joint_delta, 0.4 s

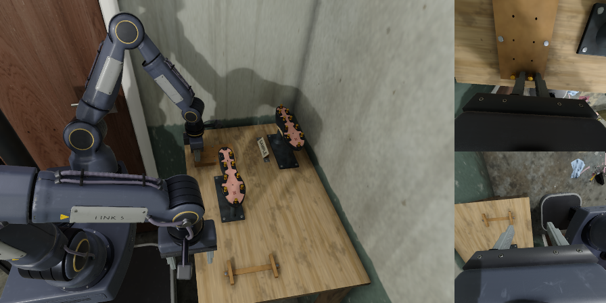R joints -77 6 -77 112 -16 67 96, 356 -257 231, 0 0 -100, -100 0 0, 70. L joints 2 31 -7 116 -30 34 17, 404 256 33, 0 0 -100, 0 -100 0, 20. Torso joints 495. Base. Camera 379 -559 869, 12 70 -71, 99 -16 1

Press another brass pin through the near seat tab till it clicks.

L500500501498501502499480 B500500500
